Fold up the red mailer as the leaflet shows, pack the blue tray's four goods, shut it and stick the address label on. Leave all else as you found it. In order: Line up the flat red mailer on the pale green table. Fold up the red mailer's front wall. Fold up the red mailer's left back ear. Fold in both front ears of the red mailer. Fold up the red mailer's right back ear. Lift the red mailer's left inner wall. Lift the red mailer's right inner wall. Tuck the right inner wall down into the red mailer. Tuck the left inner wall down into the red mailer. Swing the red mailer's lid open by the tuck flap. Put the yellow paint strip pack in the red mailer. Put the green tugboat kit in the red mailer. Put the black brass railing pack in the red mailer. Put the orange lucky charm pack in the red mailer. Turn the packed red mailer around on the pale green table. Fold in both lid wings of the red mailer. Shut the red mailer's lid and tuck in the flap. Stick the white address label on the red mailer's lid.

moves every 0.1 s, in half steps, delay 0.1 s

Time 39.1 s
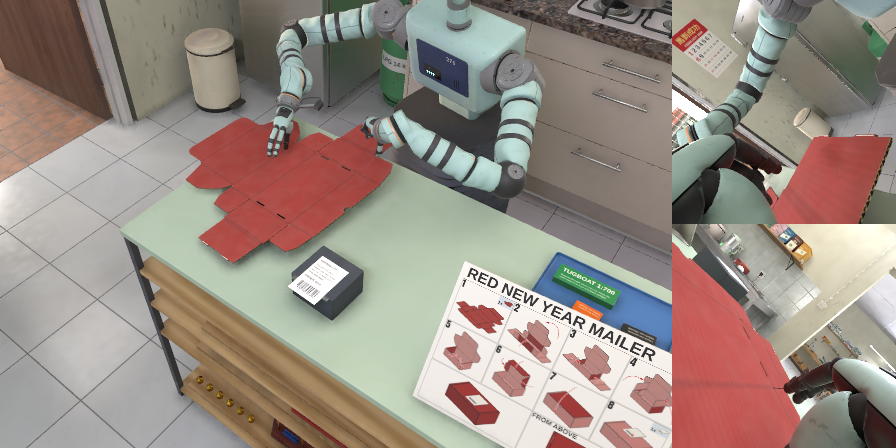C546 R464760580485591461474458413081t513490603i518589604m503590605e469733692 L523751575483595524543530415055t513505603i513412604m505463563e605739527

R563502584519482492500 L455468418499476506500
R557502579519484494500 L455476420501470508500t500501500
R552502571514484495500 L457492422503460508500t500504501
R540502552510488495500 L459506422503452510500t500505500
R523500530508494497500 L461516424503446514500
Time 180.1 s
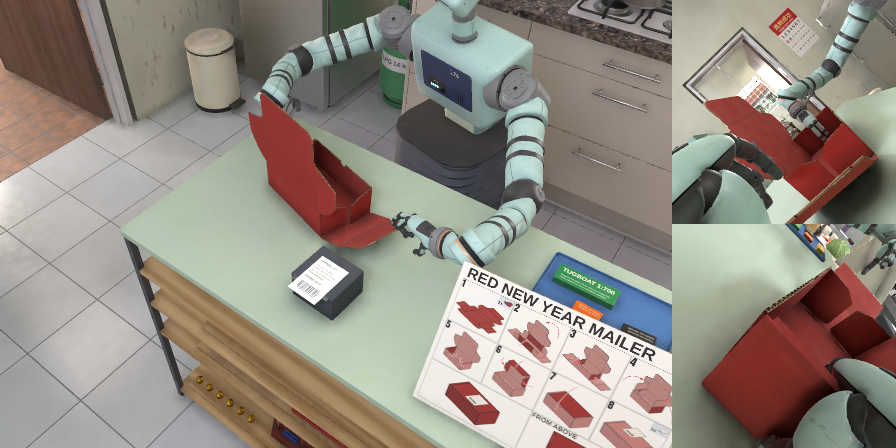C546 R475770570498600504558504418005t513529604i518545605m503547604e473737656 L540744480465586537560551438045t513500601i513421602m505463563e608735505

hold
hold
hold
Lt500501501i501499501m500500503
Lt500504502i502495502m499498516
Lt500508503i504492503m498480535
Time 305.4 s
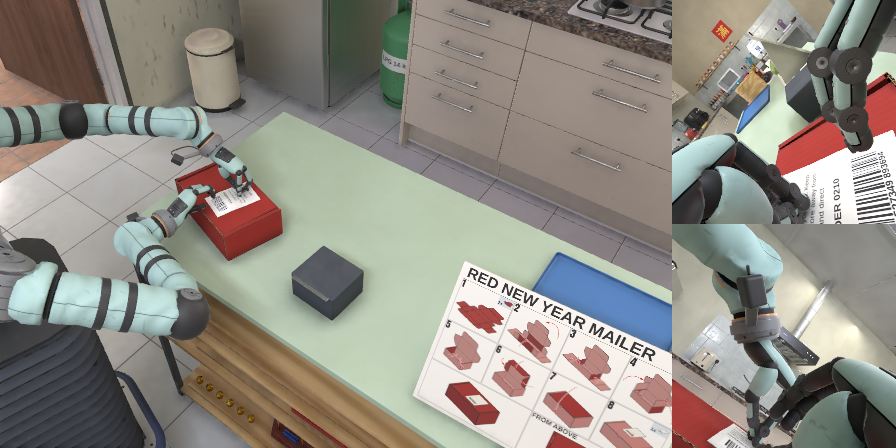C546 R425745511546559567552421534022t513522605i518557605m504557605e433723413 L443750525520598491412521543000t511460600i521461604m502460603e343716549

hold
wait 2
R503486484t500494500i500506500m500506500 L498502500
R513472463500498500500t500489500i500511500m500511500 L504494502
R533464445502490500500e528446430 L513492511i502496501
R550458430502484500500 L521496516
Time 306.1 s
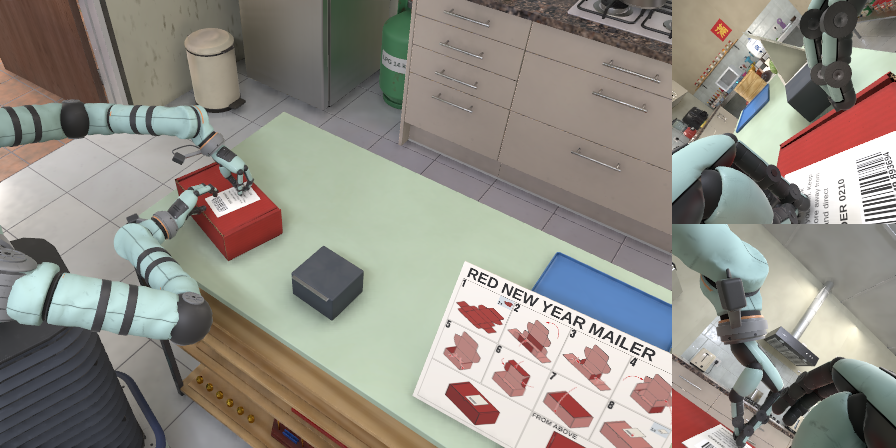C546 R428741506545559567551421535036t513515605i518564605m504564605e435721408 L444750526519598491412521543000t511461599i521462604m502459604e343715549

R561458425500480500500 L515504509
R567460426500476500500 L504510502
R571462426500474500500 Lm499497502
R571464430500474500500 L496504502
R564470439500478500500 L487494493
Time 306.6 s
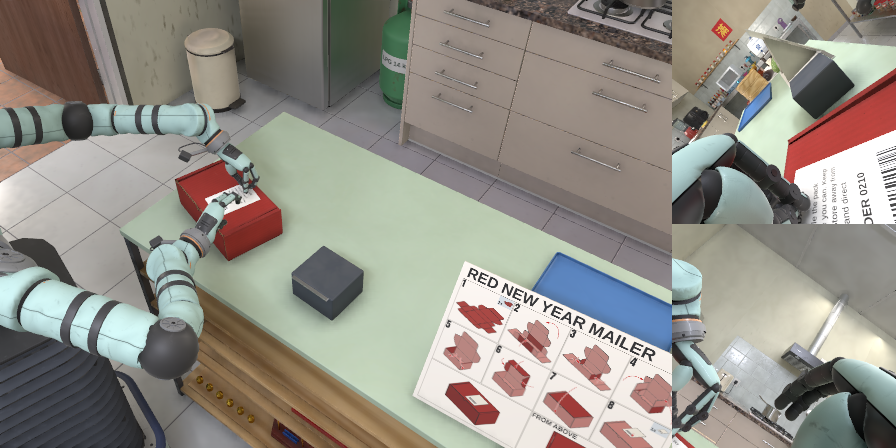C546 R445730485530558576542421544044t513511605i518567605m504568605e437697378 L447750527519598491412521543000t511462599i521461604m502460604e346714546

R551476450500482500500 L473488484
R527484468500488500500 L460492474
R505490488 L453500470i501497501
L466510479t500487494i499507497m501505497
R498496502 L485516493t502474485i497517491m503511493
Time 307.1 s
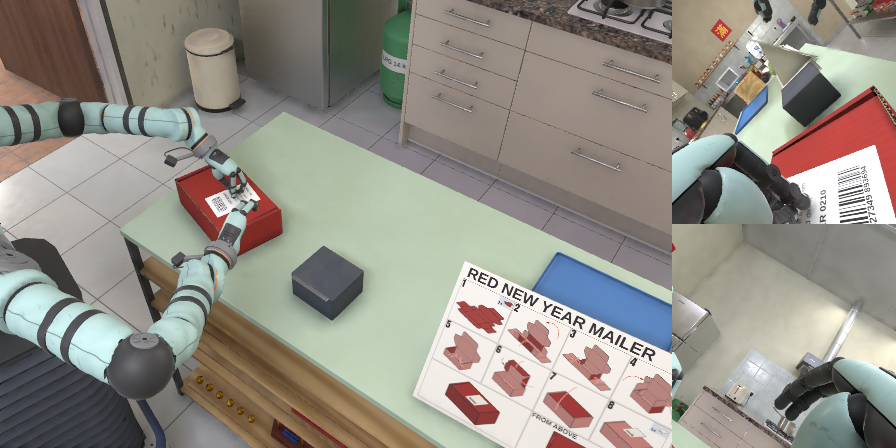C546 R454726476521559578537421549044t513511605i518567605m504568605e432688364 L438750522519598491412521543000t509461599i521462604m501457606e339717552

Lt503471481i496517490m502512493
L496506498t501481489i499509495m502511495
L489496491t498492496i502504497m499509497
L477488486t497499501i503499500m499506499
L466492477t498507505i504494502m501503500
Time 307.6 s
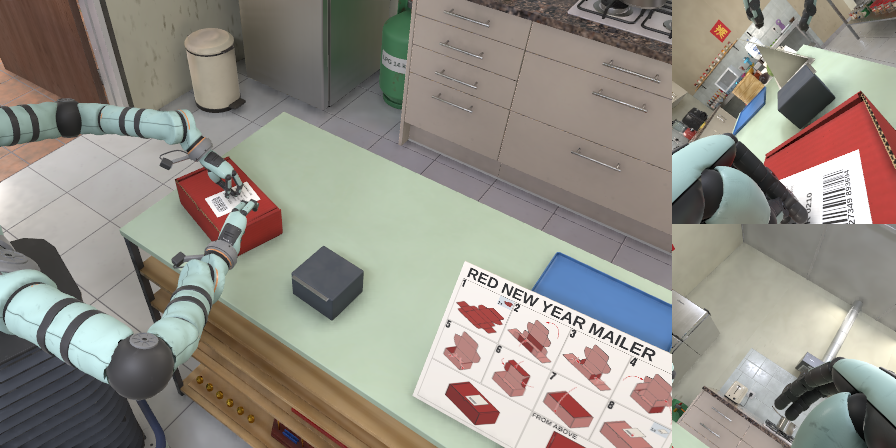C546 R454726476520558579537421549044t513511605i518567605m504568605e432688364 L437750520519598491412521543000t509453596i516469601m501456606e338717552

L458502472t497511506i505491503m501501500
L470510479
L487512493m501501499
L496514500t496507503
Li500499500m501502499
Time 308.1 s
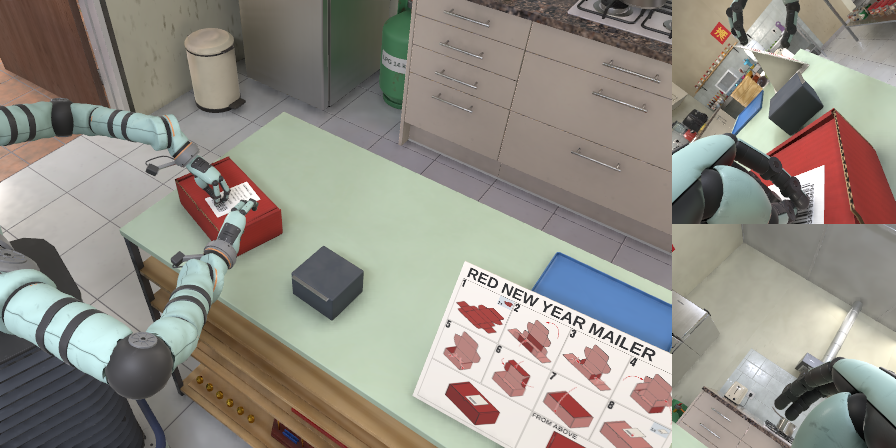C546 R454726476521558579537421549044t513511605i518567605m504568605e432688364 L430750516520598491412522543000t509460602i521460603m501455606e334718555

Li499500500
Lt498502500i498500500
hold
Li499501500
Li499501500
R496496502
Li499501500
hold
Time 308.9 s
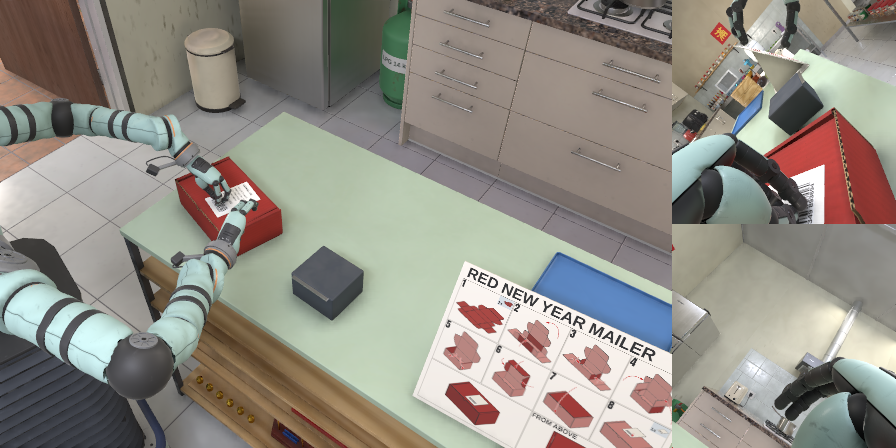C546 R454726476521558579537421549044t513511605i518567605m504568605e432688365 L431750516520598491412522543000t508462602i519460604m501456605e334719555

hold
L496500500t498504501i500499501m500499501
L492488503500498502500t498515502i500489502m500491502
L482470518500496500500t498525502i500477501m499481501
L467454535500494498500t500525501i500477500m500482500
L449454556498490498500t502516500i499482499m501484499
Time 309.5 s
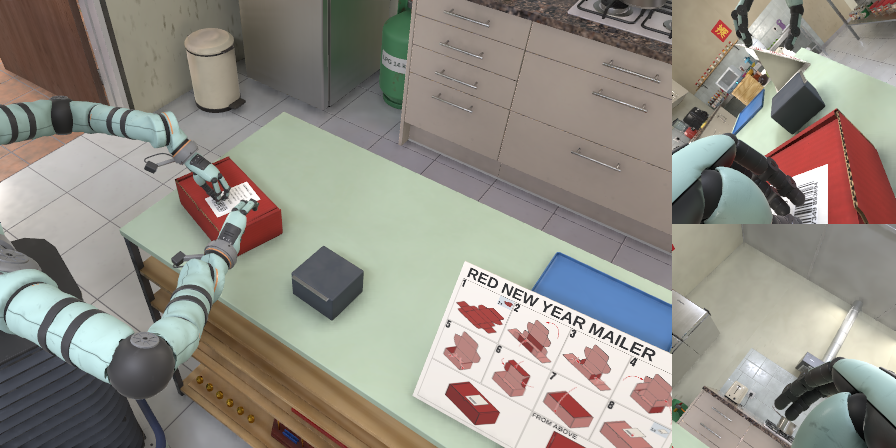C546 R454726476520558579537421549044t513511605i518567605m504568605e432688364 L429748518519598492411521541013t506474604i519450606m501447607e332717557

L437458571498486498500t503507500m502492499
L433462578498484498500t503502500
L431464580498484498500t503501500i500499500
L433464578498484498500t502500500
L433464578498484500500
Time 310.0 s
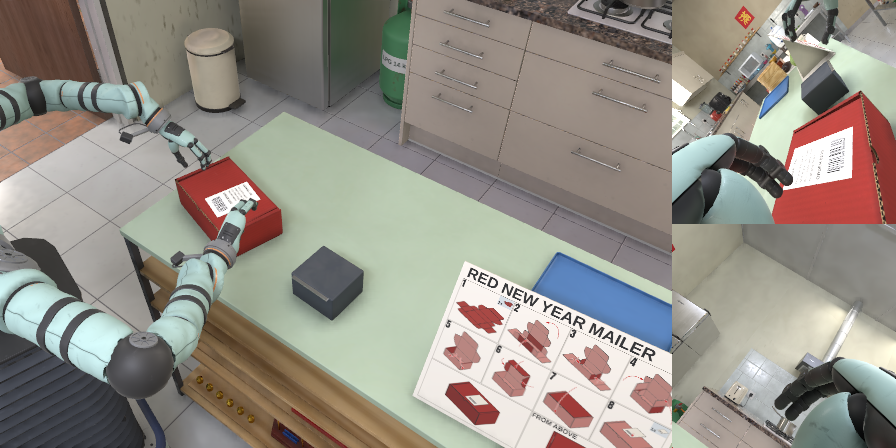C546 R454726476521558579537421549044t513511605i518567605m504568605e432688364 L413737536523597493407524529045t510490604i518432605m503432606e312710567

L433464576500484500500t501499500
L439466571500486498500
L455474552498490498500t501499500
L471484536498494500500t501500500m501500499
L484492517500496500500t502500500
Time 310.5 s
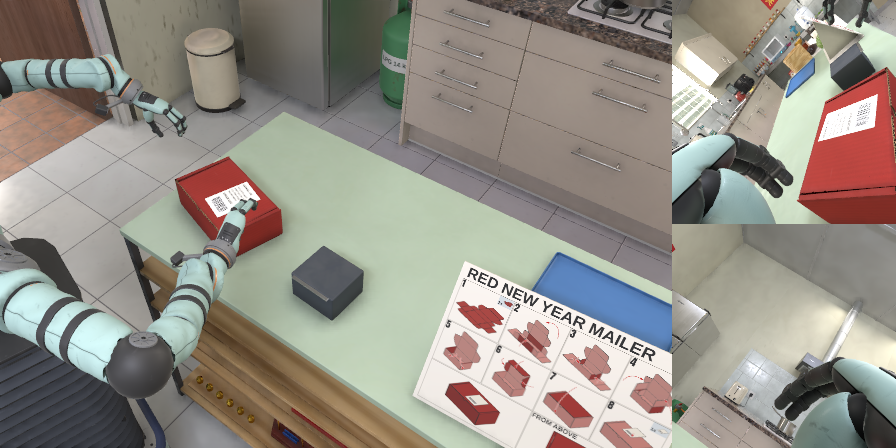C546 R454726477521558579537421549044t513511605i518567605m504568605e432688364 L397728555526597496405526517045t511489604i518433605m503432606e292702571

hold
hold
hold
L498496500
hold
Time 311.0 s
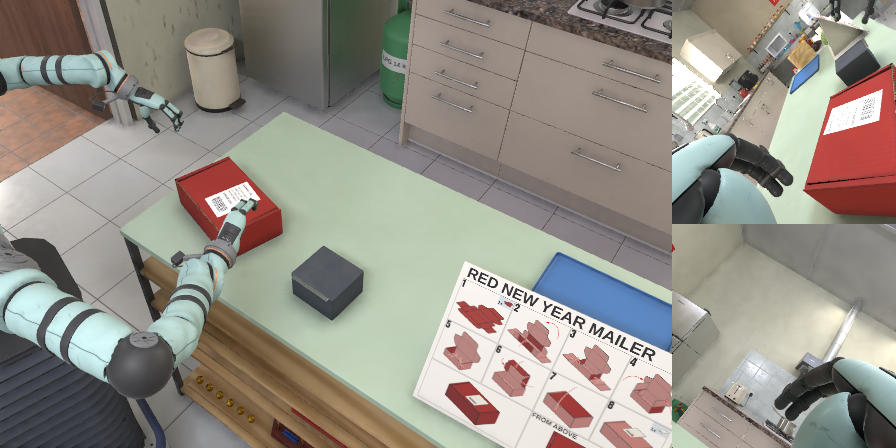C546 R454726477521558578537421549044t513511605i518567605m504568605e432688364 L396728558526597496405526515044t513489604i518433605m504432605e290701571

hold
hold
hold
hold
hold
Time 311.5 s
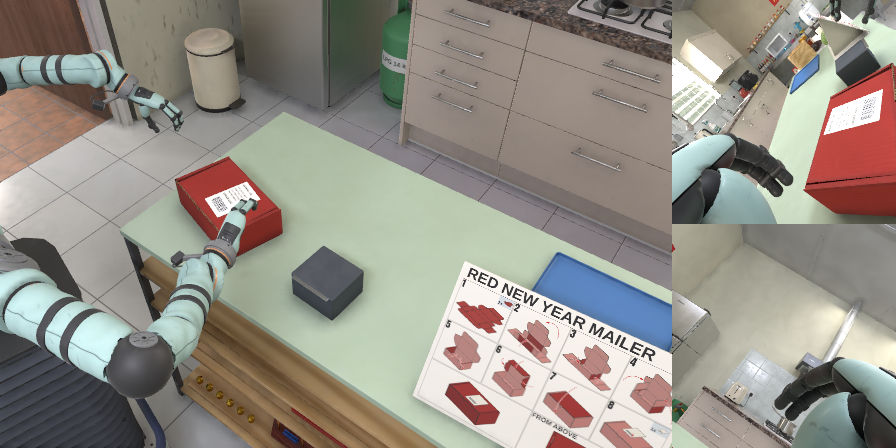C546 R454726477521558578537421549044t513511605i518567605m504568605e432688364 L396728558526597496405526515044t513489604i518433605m504432605e290701571

done
